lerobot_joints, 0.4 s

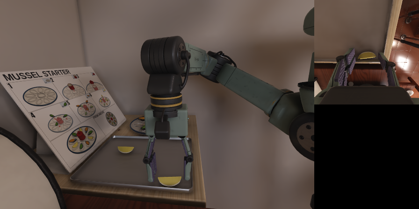R joints 56 111 -70 125 -61 93 -18, 572 76 34, 0 0 -100, -100 -1 0, 64. Torso joints 582. Base. Camera 527 411 270, 18 -95 -24, -98 -18 -5
{"j1.pos": 56.4, "j2.pos": 111.1, "j3.pos": -69.9, "j4.pos": 124.5, "j5.pos": -61.1, "j6.pos": 93.4, "j7.pos": -18.0, "grip.pos": 53, "t1.pos": 582.1, "forward.pos": 0.0, "left.pos": 0.0, "turn_left.pos": 0.0}

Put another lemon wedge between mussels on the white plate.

{"j1.pos": 56.4, "j2.pos": 111.0, "j3.pos": -70.1, "j4.pos": 124.6, "j5.pos": -61.2, "j6.pos": 93.4, "j7.pos": -18.0, "grip.pos": 42, "t1.pos": 582.1, "forward.pos": 0.0, "left.pos": -0.1, "turn_left.pos": 0.0}
